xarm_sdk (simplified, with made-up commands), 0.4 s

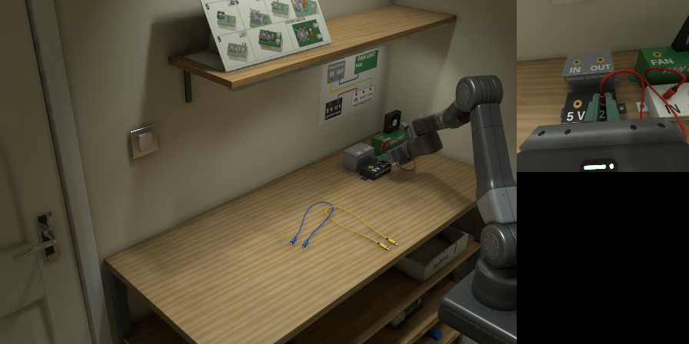R 688 -295 61, 83 0 -56, 0 -100 -1, 11. Base. Camera -373 1338 1021, 64 -60 -48, -68 -73 0
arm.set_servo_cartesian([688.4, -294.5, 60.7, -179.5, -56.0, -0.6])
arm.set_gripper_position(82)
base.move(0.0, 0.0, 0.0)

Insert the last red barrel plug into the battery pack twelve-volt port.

arm.set_servo_cartesian([686.4, -294.3, 46.5, -179.2, -55.5, -0.8])
arm.set_gripper_position(2)
base.move(0.2, -0.1, 0.0)
